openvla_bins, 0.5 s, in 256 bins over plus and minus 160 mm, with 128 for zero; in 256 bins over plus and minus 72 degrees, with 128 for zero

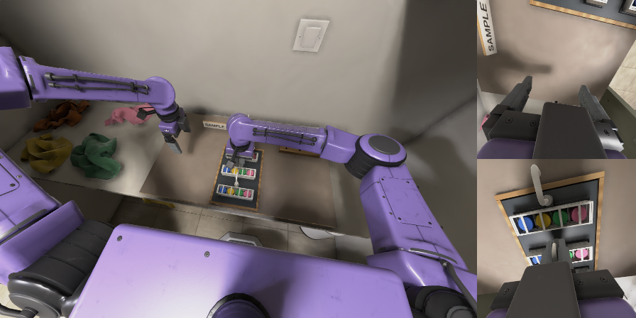R 6 15 652, 0 51 86, 99 15 -9, 11. L -217 -74 614, 0 51 86, -17 84 -51, 94. Base. Head 9 59. Camera 628, 0 -51 -86

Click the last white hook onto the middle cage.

128 129 131 128 128 128 72 128 128 128 128 128 128 254 128 128 128 128 128
